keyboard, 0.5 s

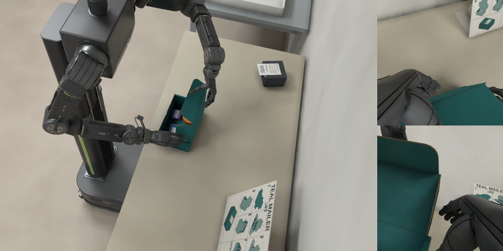R 16 1440 861, 60 71 36, 79 -50 -35, 75, tips 12 -4 105, 18 83 105, 3 83 105, -10 83 102, -23 83 88. L 119 1307 970, -68 66 -32, -73 -65 21, 81, tips 13 7 104, 17 -86 105, 3 -86 105, -10 -86 102, -23 -86 87. Base. Camera 2373, 5 84 54, 100 -6 0

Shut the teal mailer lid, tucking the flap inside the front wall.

R> a7 f8 w8 e3 x1 L> a1 f17 w1
